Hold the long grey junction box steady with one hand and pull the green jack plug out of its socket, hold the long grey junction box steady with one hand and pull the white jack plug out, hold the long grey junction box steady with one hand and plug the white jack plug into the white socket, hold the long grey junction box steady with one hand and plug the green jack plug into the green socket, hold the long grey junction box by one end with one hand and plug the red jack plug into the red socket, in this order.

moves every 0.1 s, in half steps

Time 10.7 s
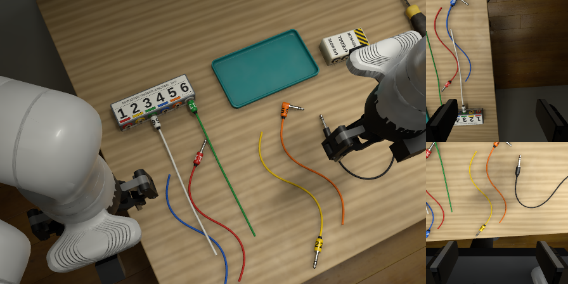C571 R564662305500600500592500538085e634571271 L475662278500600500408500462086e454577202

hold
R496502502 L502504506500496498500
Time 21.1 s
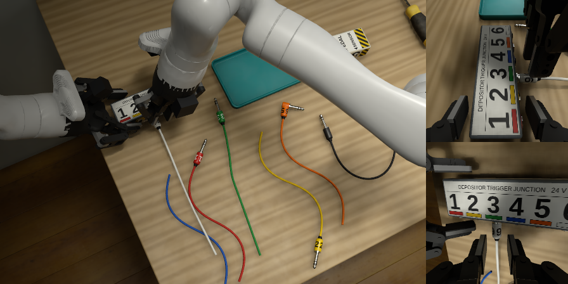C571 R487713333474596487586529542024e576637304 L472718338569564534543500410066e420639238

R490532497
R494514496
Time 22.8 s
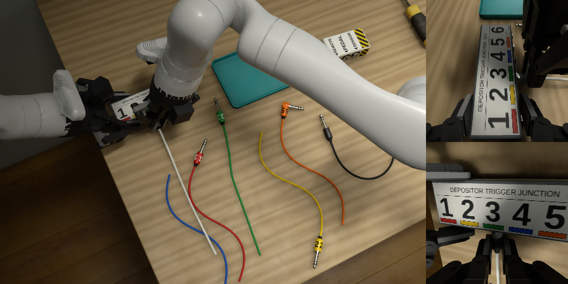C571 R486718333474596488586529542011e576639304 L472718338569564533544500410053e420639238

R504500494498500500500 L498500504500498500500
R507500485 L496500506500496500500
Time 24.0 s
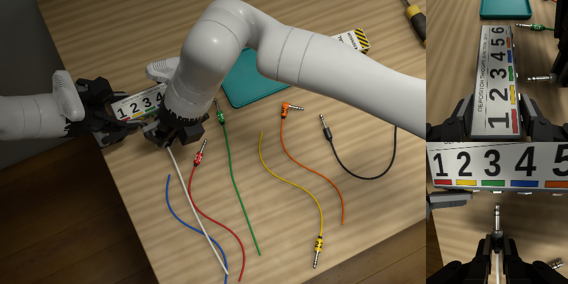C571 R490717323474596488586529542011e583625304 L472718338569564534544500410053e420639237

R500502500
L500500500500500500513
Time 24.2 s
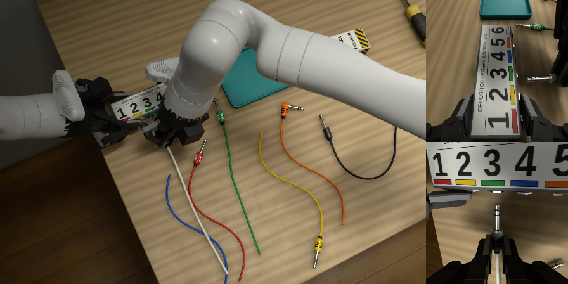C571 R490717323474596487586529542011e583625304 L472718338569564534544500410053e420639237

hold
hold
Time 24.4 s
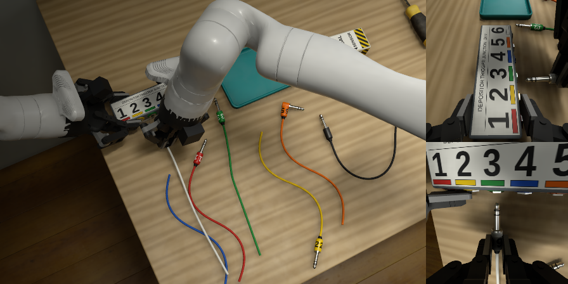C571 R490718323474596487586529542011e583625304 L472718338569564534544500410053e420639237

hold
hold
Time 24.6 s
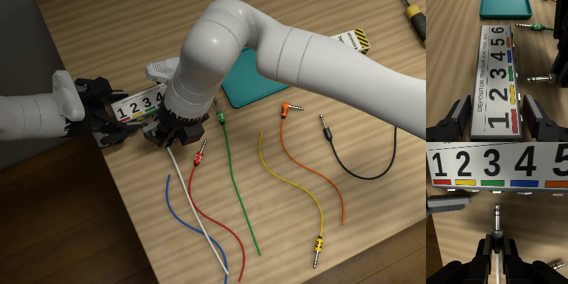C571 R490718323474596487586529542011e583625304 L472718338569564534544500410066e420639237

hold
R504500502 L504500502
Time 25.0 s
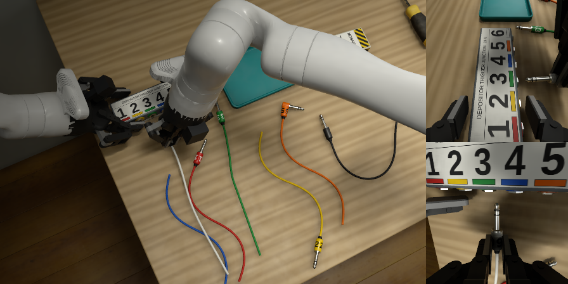C571 R494718325474596489586528542011e584624305 L475718340569564534544500410066e420639238

R556498534510502501500 L560498528
R565498536510502501500 L566498532
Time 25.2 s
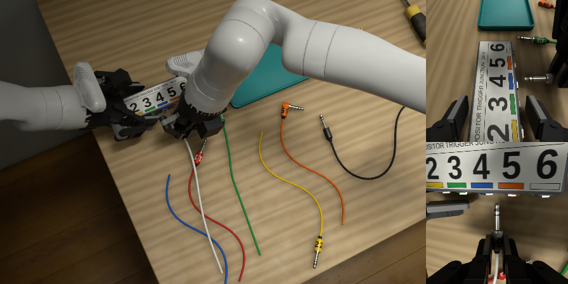C571 R500718329473596493586527543011e590619306 L482718343569564534544500410066e423639242

R556498530508502501500 L558500526
R542500523506502500500 L541500519
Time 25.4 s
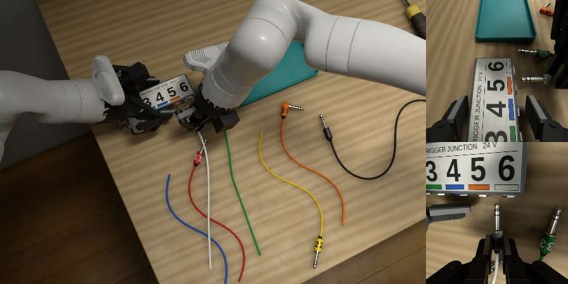C571 R506718332472596496586527543011e595614307 L488718346569564533544500410066e427639245

R521500509 L517500511
hold
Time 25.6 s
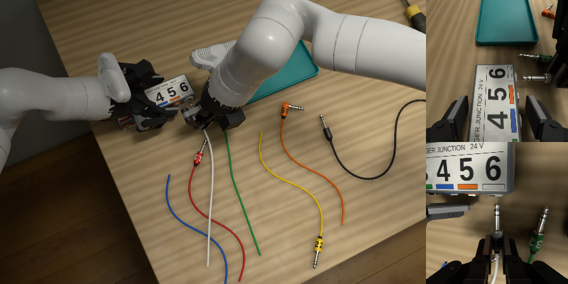C571 R508718333473596497587526543011e597612308 L490718347569564534544500410066e428639246

R500500500
L498500500500500500460
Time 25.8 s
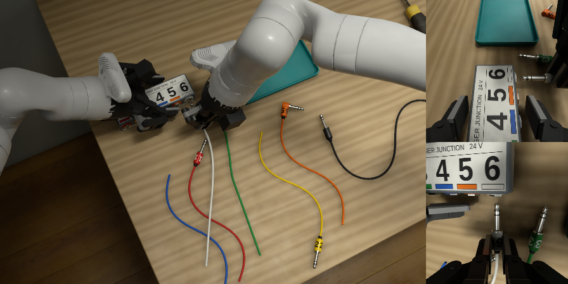C571 R508718333473596497587526543011e597612308 L490718347569564534544500410066e428639246

L498500500500500500460
L500502500500500500460
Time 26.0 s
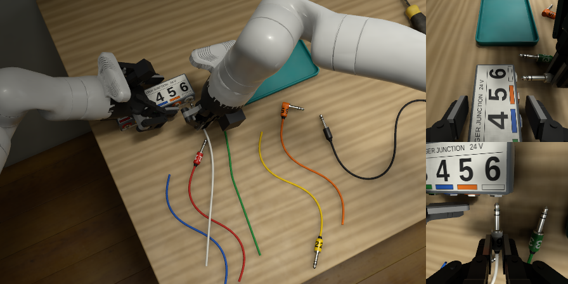C571 R507718333473596497587526543011e597612308 L490718347569564534544500410066e428639246

R500500500
hold
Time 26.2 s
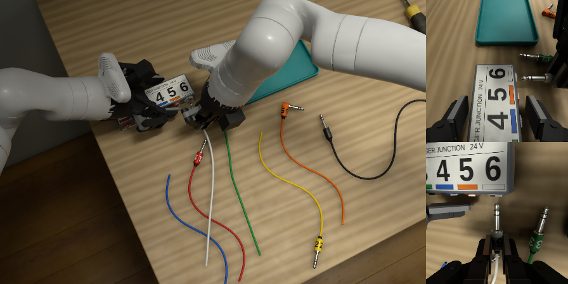C571 R507718333473596497587526543011e597613308 L490718347569564534544500410066e428639246

hold
hold
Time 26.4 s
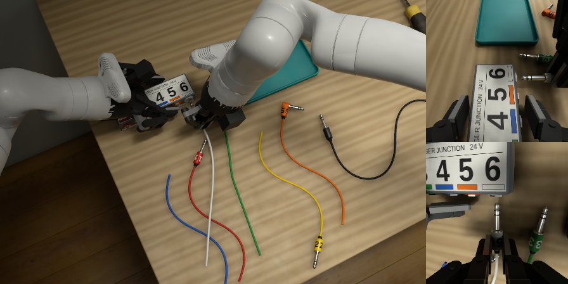C571 R507718333473596497587526543011e597613308 L490718347569564534544500410059e428639246

L500500500500500500460
L500500500500500500460
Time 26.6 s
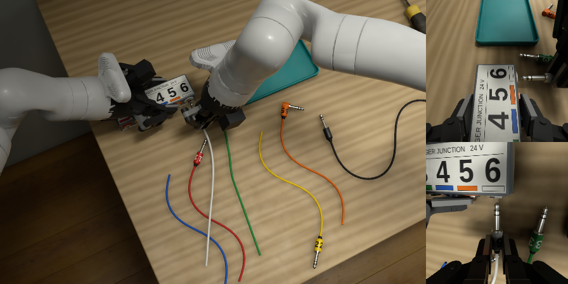C571 R507718333473596497587526543011e597613308 L490718347569564534544500410053e428639246

L500500500500500500490
L500500500500500500490
L500500500500500500490
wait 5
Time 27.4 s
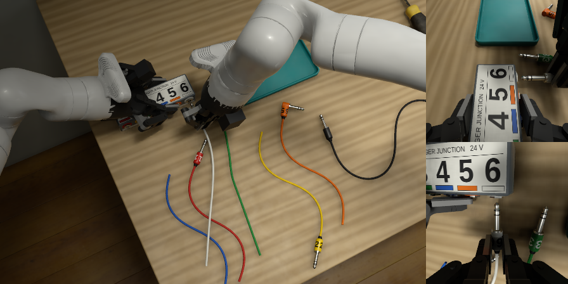C571 R507718333473596497587526543011e597612308 L490718347569564534544500410053e428639246

R496500504
R495500508
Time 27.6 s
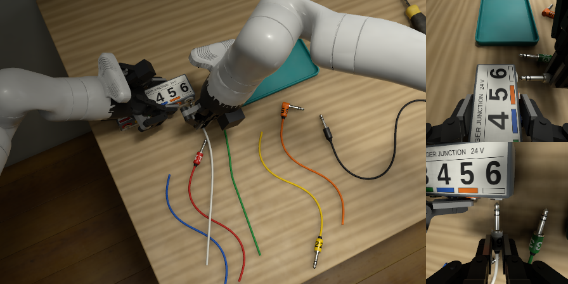C571 R507717334473596497587526543011e597613308 L490718347569564534544500410053e428639246

R493500513
R491500519
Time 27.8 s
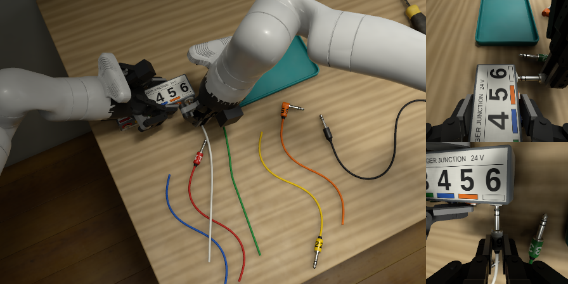C571 R506718335473596497587526543011e596614308 L490718347569564534544500410053e428639246

R489500521 L500500498
R490500523 L502500496
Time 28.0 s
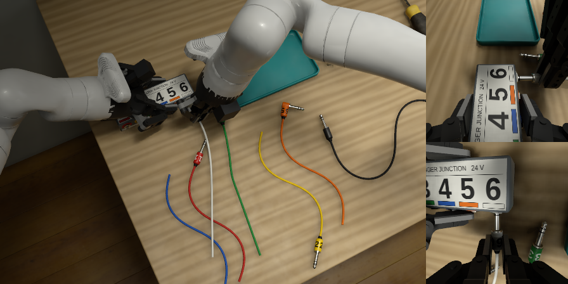C571 R505718337473596496587526543011e595616309 L489718347569564535545500411053e428639246

R486500527504502502500 L507500489500504500500
R486500535 L515500481498510500500
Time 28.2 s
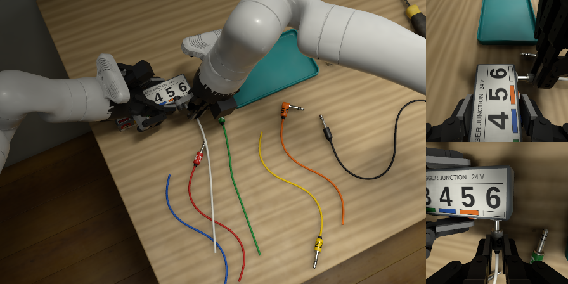C571 R504718339473596497587526543011e594618309 L489718347568564535545501411053e428638246

R490500533506502504500 L516500477498512500500
R492500535 L524500472498514498500
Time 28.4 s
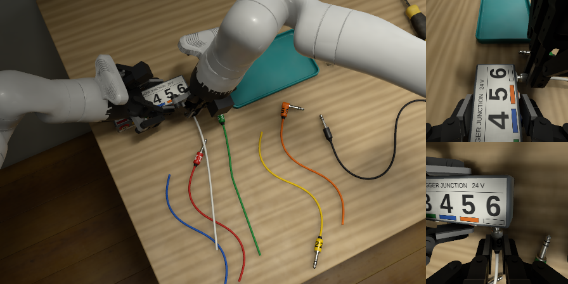C571 R503718340473596497586526543011e593619309 L489718346568564534543502410053e427638245

R498500530 L524500476
hold
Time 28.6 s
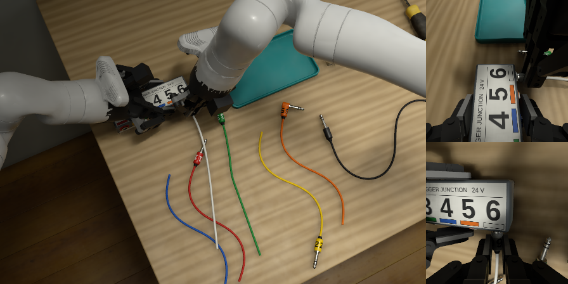C571 R502718340473596497586526544011e593620310 L488718345568564535543503410053e427638245

L525502480
hold
L523502482
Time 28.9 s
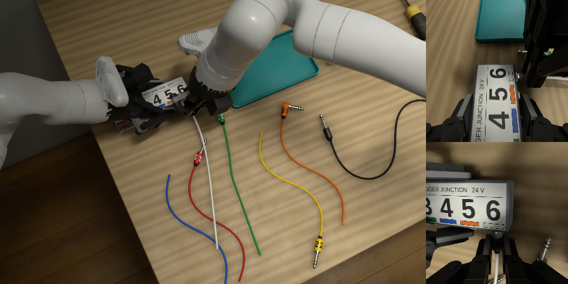C571 R502718340473596497586526544011e592620310 L488718345568564535543503410053e427638245

R505498518502504500500 L518502495494504496500
R509498509500504500511 L512502505494500496513
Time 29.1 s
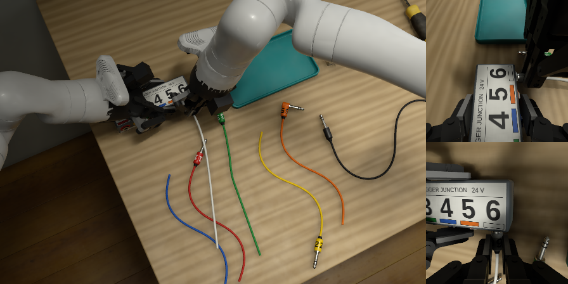C571 R503718340473596496587525543011e592620310 L489718346569564534544501410053e427638245

R506498506500502500500 L509500507496500498500
L502500504
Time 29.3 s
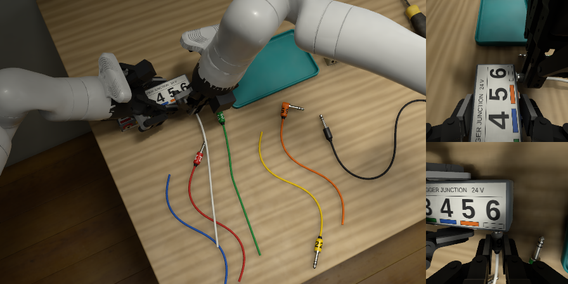C571 R504718341474596496587526543011e593620310 L490718347569564534544500410053e428639246

L498500500500500500500
hold
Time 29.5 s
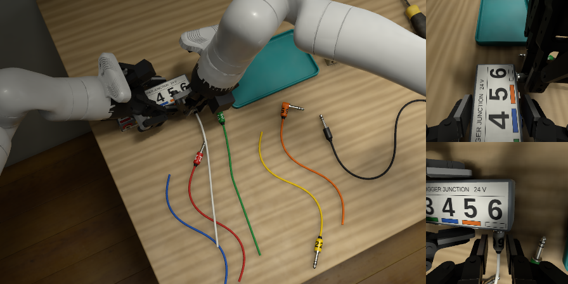C571 R503718341473596496587526543022e593620310 L490718346569564534544500410063e428639246

hold
R502496502 L498500500
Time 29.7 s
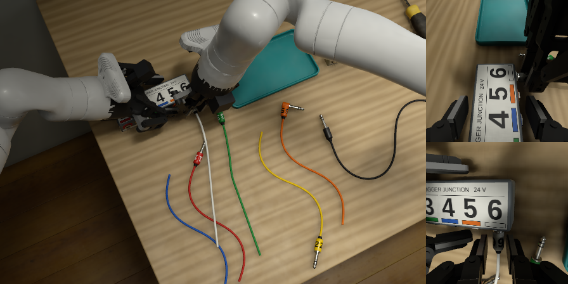C571 R503717341473596497587526542022e593620310 L490718346569564534544500410066e428639246

R508476501 L488500495
R516456501500502498500 L473500488
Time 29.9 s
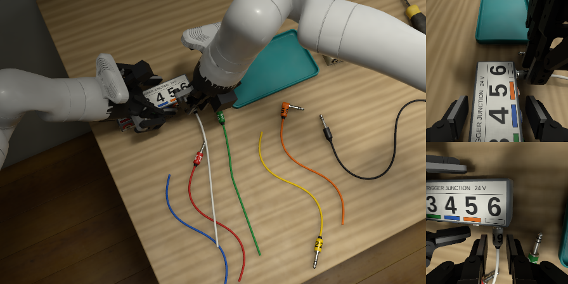C571 R505714341473596497587525542022e594619310 L488718346569564534544500410066e428639246

R526460494501506488500 L457500481
R533482484500510476503 L452500475
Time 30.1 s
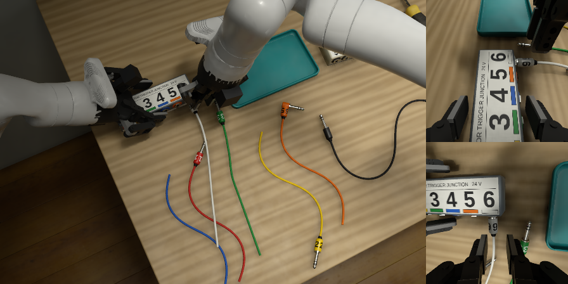C571 R508710340479598498590520540022e594615308 L483718343569564534544500410066e426639243

R531498478500512472500 L448502475
R531502484502514472504 L452500477
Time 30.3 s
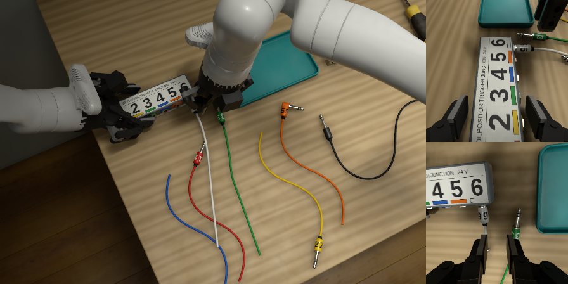C571 R511709338489599499593511535023e590616304 L477718341569564534544500410066e423639241

R525506486502510476500 L463500483
R517506489501508482500 L473500486
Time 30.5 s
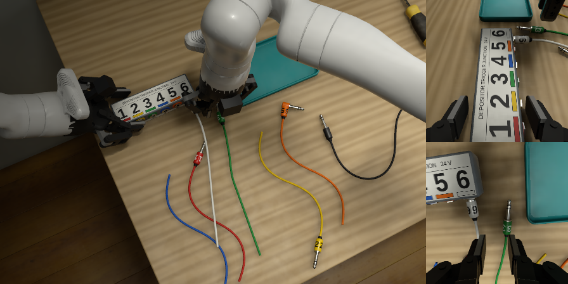C571 R514710337497600500595503532026e586617302 L473718339569564534544500410066e421639238

R510504495 L487502493500502500500
R504502498500500496500
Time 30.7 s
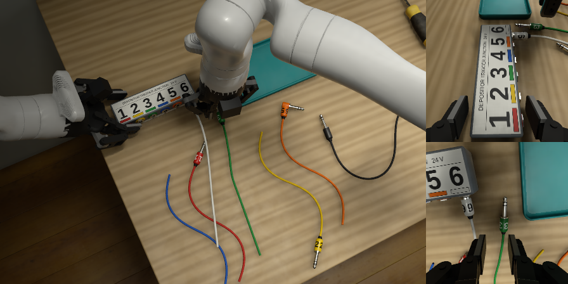C571 R515710336499600500595501530026e585618301 L472718338569564534543501410066e420639237

R502502500 Le498508500
hold
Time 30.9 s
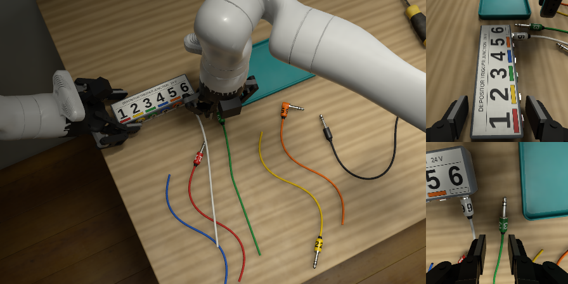C571 R515710336500600500595500531026e584618301 L472718338569564533543500410066e420640237

hold
hold
R500500500 L500500500
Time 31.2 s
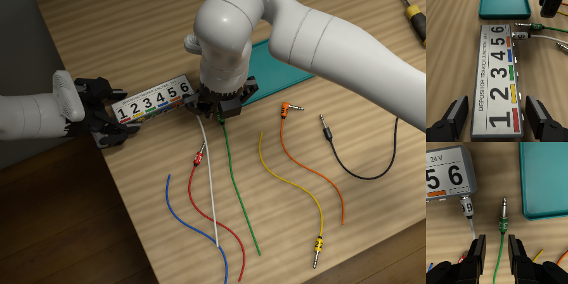C571 R515710336500600500595500531026e584618301 L472718338569564533543500410066e419640237

R504512502500502500496
R512534505500506500500 L500500500500498500500
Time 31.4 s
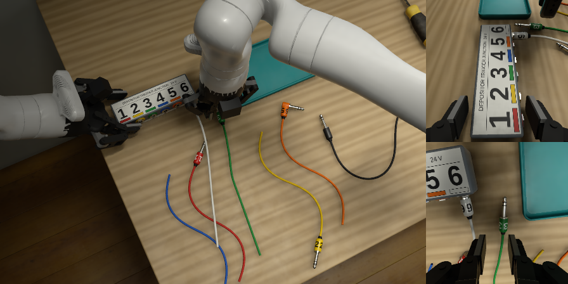C571 R515711336500600500595500530026e584618301 L472718338569564533543500410066e419640237

R516550505
R510550503500502500500 L500498498
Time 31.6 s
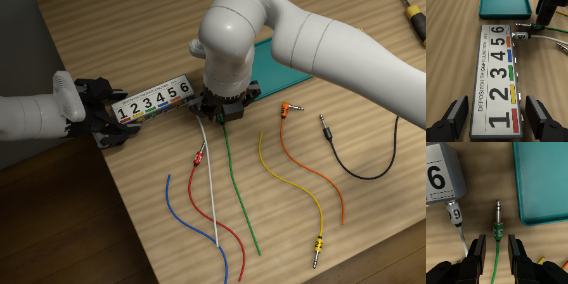C571 R517717337500600500596500528026e585619303 L472718338569564534544500410066e419640237

R500534500 L500498500500498500500
R500516498
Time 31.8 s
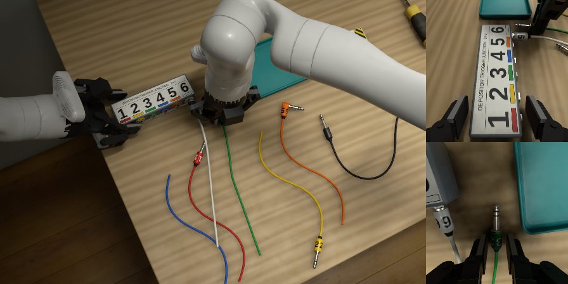C571 R517721337500600500596500528022e585621303 L472718338569564534545500410066e419639237

hold
hold
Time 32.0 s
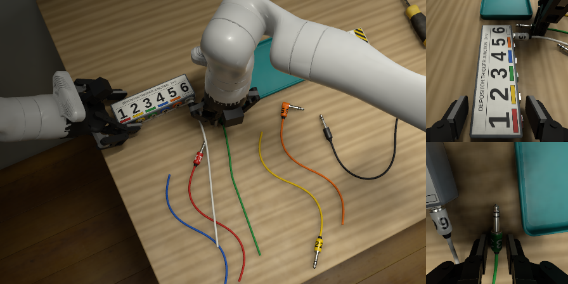C571 R517722337500600500596500528022e585620303 L472718338569564535545500411066e419639237

R500500500500500500478 L500500500500500500460
L500500500500500500460
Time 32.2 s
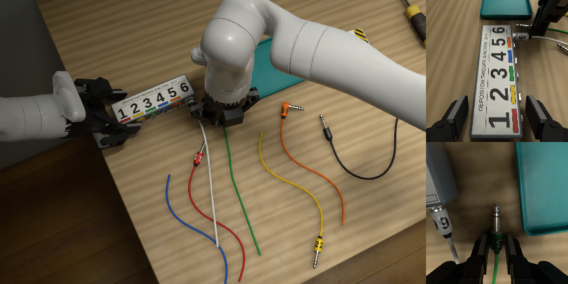C571 R517722337500600500596500528014e585620303 L472718338569564535545500411066e419639237

L500500500500500500460
hold
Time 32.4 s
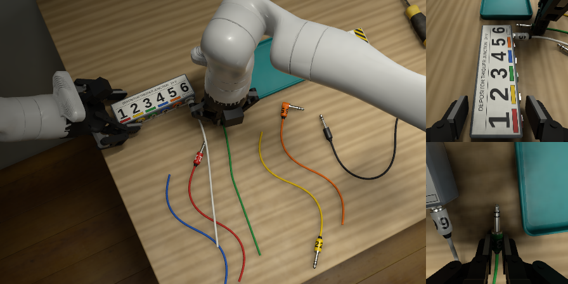C571 R517722337500600500596500528011e585620303 L472718338569564535545500411064e419639237

L500500500500500500460
L500500500500500500460
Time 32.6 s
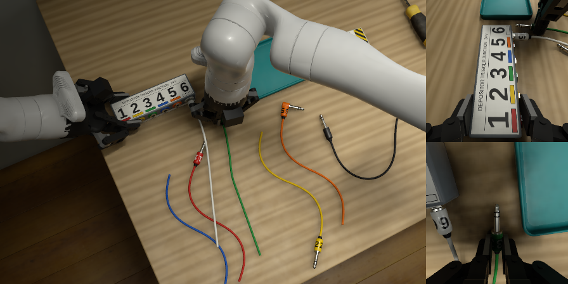C571 R517722337500600500596500528011e585620303 L472718338569564535545500411053e419639237

L500500500500500500490
L500500500500500500490
L500500500500500500490
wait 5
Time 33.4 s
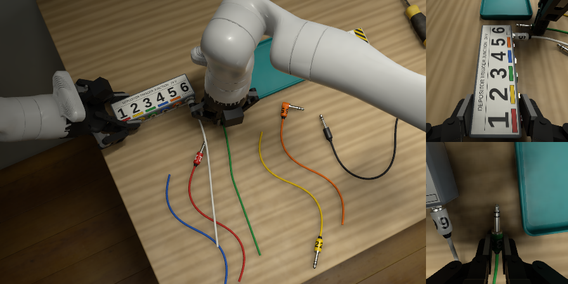C571 R517722337500600500596500528011e585620303 L472718338569564535545500411053e419639237

R498470500
R492442497498500502500
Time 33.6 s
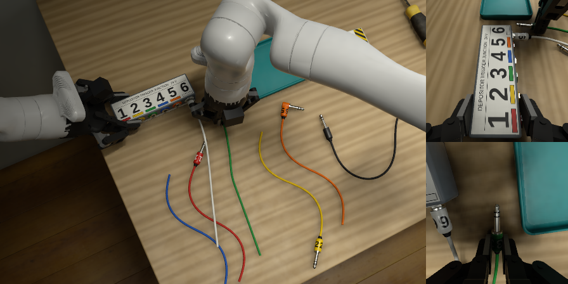C571 R517720337500600500596500528011e585620303 L472718338569564534545500411053e419639237

R463444483497494512500
R437478464491486519500
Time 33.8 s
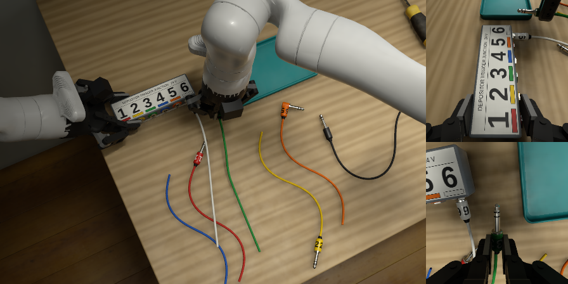C571 R513712336495600499595505530011e586617302 L472718338569564535545500411053e419639237

R421498453490484525500
R417498456490484527500
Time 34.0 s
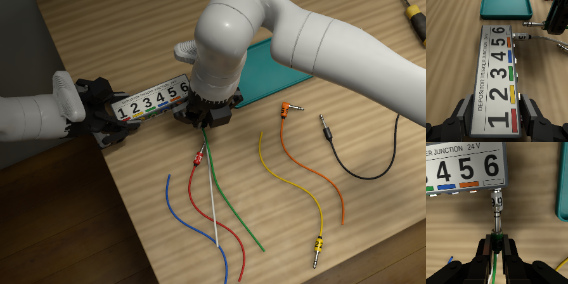C571 R505712330487599494593514535011e585619302 L472718338569564534545500411053e419639237

R421506461490484527500
R432518469492486523500
